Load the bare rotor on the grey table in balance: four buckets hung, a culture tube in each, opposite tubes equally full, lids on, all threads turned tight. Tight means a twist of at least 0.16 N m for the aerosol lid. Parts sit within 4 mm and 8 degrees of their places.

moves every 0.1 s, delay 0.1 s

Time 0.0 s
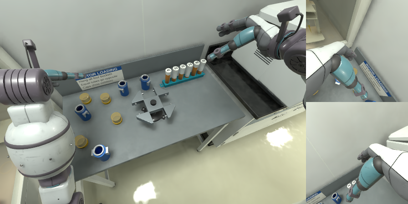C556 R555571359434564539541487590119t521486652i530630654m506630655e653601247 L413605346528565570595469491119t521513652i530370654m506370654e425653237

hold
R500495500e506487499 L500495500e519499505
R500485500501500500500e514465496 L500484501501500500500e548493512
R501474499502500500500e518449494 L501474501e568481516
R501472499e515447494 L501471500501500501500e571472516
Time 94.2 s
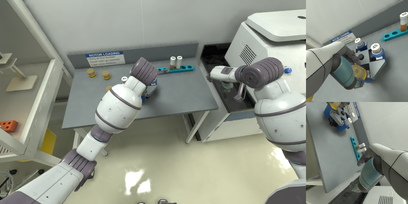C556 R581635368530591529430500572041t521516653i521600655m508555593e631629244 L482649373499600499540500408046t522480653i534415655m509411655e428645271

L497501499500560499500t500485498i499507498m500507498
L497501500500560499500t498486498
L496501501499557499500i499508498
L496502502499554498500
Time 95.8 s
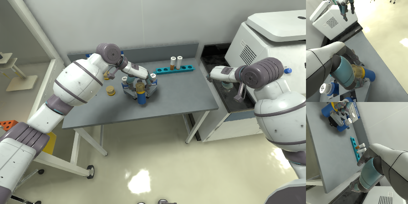C556 R581635368530591529430500572041t521516653i521600655m508555593e632629244 L481650373500600499404499473055t522481653i534408655m509404655e391619286

L501499500501449499500t499502500m499493499
L502499500501448499500
L501498500502446500500
L501499499502443500500t500497500i500501500m500497500
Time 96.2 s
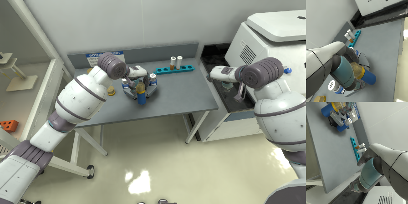C556 R581635368530591529430500572041t521516653i521600655m508555593e632629244 L481650373501600498448499415067t521485653i533400654m508395654e393629274

L501499500502440501500t500494500i500504500m501499500
L502499500501439501500i500505500
L503498500501444501500t500496500i500505500m501500500
L502498500501450502500t500497500i500505500
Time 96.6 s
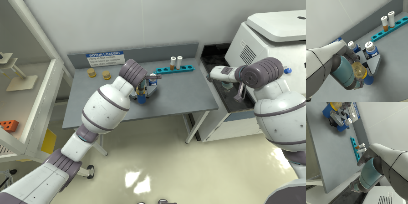C556 R581635368530591529430500572041t521516653i521600655m508555593e632629244 L481650373502600499530499405060t521480653i533404655m509394654e415642270

L501499500500467502500i500505500
L501499499500486502500t500497500i500505500
Li501500500m500500501
L499500500t500498500i500498500
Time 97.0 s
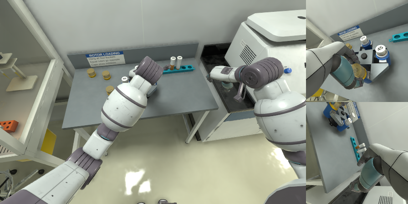C556 R581635368530591529430500572041t521516653i521600655m508555593e631629244 L482650373501600500564500423055t522477653i533410655m509394654e433645272

Lt500497500
hold
hold
Li500502500m500502500
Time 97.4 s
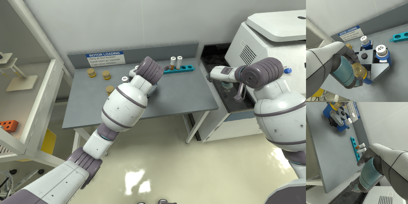C556 R581635368530591529430500572041t521516653i521600655m508555593e631629244 L482650373500600500564500423054t522475653i533408655m509393655e433645272

L500500501t500494499i500505499m499505499
Lt501488498i500507499m499507499
hold
L500500500t501488498i499508499m500505499
L500500500500506500500i499509499e490499500
